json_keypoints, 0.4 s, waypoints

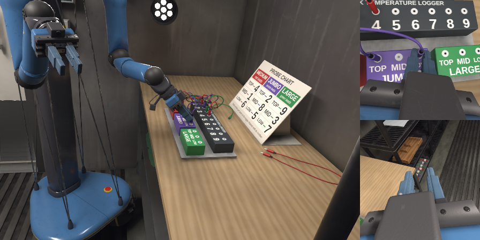R 523 -353 388, 89 -28 -37, -30 -95 0, 27. L 556 170 88, 59 36 -72, 52 -85 0, 10. Base. Camera 1058 -730 581, -46 77 -44, 83 56 10
{"right": {"points": [416.6, -319.7, 432.2, 530.2, -330.5, 388.3, 516.2, -375.5, 388.5]}, "left": {"points": [484.9, 126.0, 174.6, 564.2, 156.6, 88.4, 548.3, 182.6, 88.4]}, "base": [0.0, 0.0, 0.000]}

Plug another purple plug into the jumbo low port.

{"right": {"points": [417.1, -319.5, 432.1, 530.7, -330.4, 388.1, 516.7, -375.3, 388.3]}, "left": {"points": [484.2, 127.8, 156.2, 557.5, 163.0, 67.4, 546.9, 180.4, 67.9]}}
